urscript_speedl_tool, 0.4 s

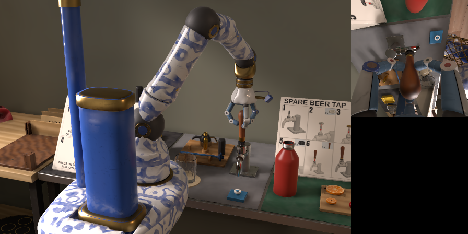R 236 572 1498, 0 100 -1, -84 0 -55, 23, tips 0 -19 132, 18 9 133, -17 10 132. Base. Camera 786, 0 34 94, 100 1 0

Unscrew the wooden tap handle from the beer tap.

speedl(in_tool([0.002, -0.001, 0.000, 0.00, 0.00, -0.52]), a=5)
rq_move(241)
set_thumb([0.000, 0.000, 0.000])
set_index([0.000, 0.000, 0.000])
set_middle([0.000, 0.000, 0.000])
set_base([0.000, 0.000, 0.000])
